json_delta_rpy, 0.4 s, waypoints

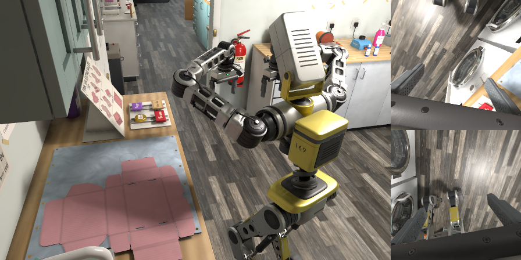R 349 -202 159, 0 0 -100, 0 -100 0, 110. L 399 65 196, 0 0 -100, 0 100 0, 110. Base. Camera -597 891 842, 69 -47 -55, -56 -83 1

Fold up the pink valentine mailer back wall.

{"right": {"position": {"x": 0.1, "y": 0.1, "z": 0.0}, "rotation": {"roll": 0.0, "pitch": 0.1, "yaw": 0.0}}, "left": {"position": {"x": -0.4, "y": 0.3, "z": 0.2}, "rotation": {"roll": 0.0, "pitch": 0.1, "yaw": 0.0}}, "base": {"forward": 86.0, "left": -0.1, "turn_left": -0.1}}
